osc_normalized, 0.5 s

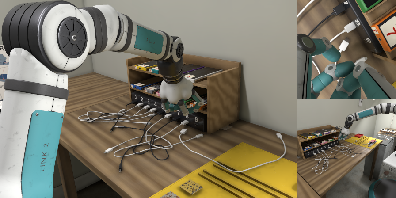R 609 339 83, 32 24 -91, 24 -96 -17, 31, tips 0 -28 133, -20 7 92, 17 23 132, 14 1 117, 10 -8 118. Base. Camera 103 -381 459, 45 83 -34, 86 -50 -7

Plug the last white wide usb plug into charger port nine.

[0.000, -0.003, -0.256, 0.060, -0.049, -0.004, 0.57, 0.000, 0.000, 0.000, 0.000, 0.000, 0.000, 0.000, 0.000, 0.000, 0.002, 0.006, -0.006, 0.002, 0.000, -0.008, 0.000, 0.000, 0.000]
